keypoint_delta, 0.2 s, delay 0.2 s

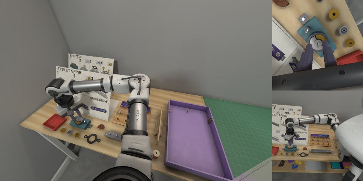R -346 507 349, 0 100 1, -63 1 -77, 22. Base. Camera 591, 0 65 76, 100 0 0

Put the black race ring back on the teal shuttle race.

R539494465558500463439499533 B500500500
